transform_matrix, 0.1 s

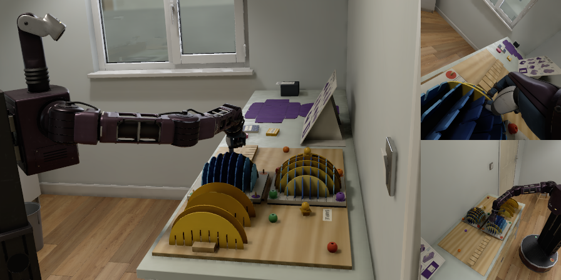R 656 -82 115, 3 2 -100, 68 73 3, 0, tips 18 33 104, 17 44 105, 5 33 54, -8 32 49, -18 32 46. Base. Camera -277 -1426 683, 51 81 -30, 84 -54 -6
matrix: -0.728 0.685 0.026 0.656 0.685 0.728 0.021 -0.082 -0.005 0.033 -0.999 0.115; gripper: 0.000; thumb: 0.018 0.033 0.104; index: 0.017 0.044 0.105; middle: 0.005 0.033 0.054; ring: -0.008 0.032 0.049; little: -0.018 0.032 0.046
base: 0.000 0.000 0.000

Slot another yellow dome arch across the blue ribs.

matrix: -0.730 0.683 0.026 0.656 0.684 0.729 0.017 -0.082 -0.007 0.031 -1.000 0.114; thumb: 0.021 0.025 0.104; index: 0.017 0.052 0.106
